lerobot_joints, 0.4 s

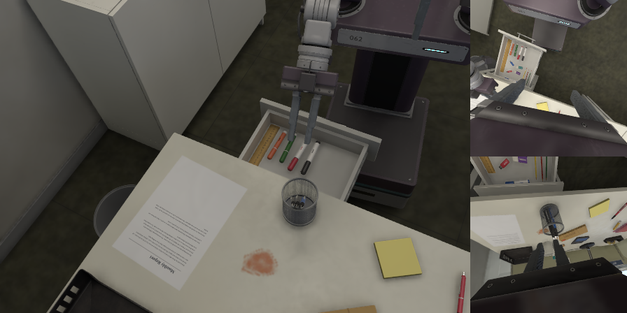R joints -2 15 118 -2 -2 2, 566 -166 450, 74 3 -67, -4 100 0, 24. L joints -19 24 40 0 116 19, 401 71 634, 0 0 -100, 0 100 0, 110. Torso joints 533. Camera 1067 -46 1219, -46 -26 -85, -33 94 -11
{"right_j1.pos": -2.5, "right_j2.pos": 15.4, "right_j3.pos": 118.5, "right_j4.pos": -1.6, "right_j5.pos": -1.7, "right_j6.pos": 1.7, "right_grip.pos": 22, "left_j1.pos": -18.8, "left_j2.pos": 24.1, "left_j3.pos": 40.4, "left_j4.pos": 0.0, "left_j5.pos": 115.6, "left_j6.pos": 18.8, "left_grip.pos": 100, "t1.pos": 533.3}

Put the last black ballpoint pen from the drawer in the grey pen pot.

{"right_j1.pos": -2.4, "right_j2.pos": 14.2, "right_j3.pos": 117.1, "right_j4.pos": -0.6, "right_j5.pos": 2.8, "right_j6.pos": 0.6, "right_grip.pos": 22, "left_j1.pos": -18.9, "left_j2.pos": 24.0, "left_j3.pos": 40.5, "left_j4.pos": 0.0, "left_j5.pos": 115.5, "left_j6.pos": 18.9, "left_grip.pos": 100, "t1.pos": 533.3}
